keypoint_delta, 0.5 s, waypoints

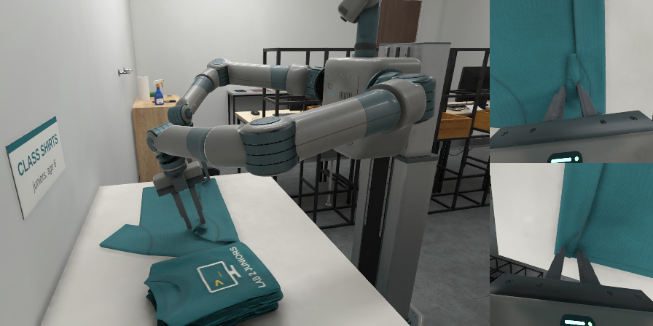R -166 459 1187, 26 96 7, -93 27 -24, 30. L -143 458 836, 26 96 7, 93 -27 24, 30. Base. Camera 489, 0 32 95, 100 0 0

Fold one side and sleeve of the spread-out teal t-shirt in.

R501499500496503499496501499 L501500501497501498497499498 B500500500
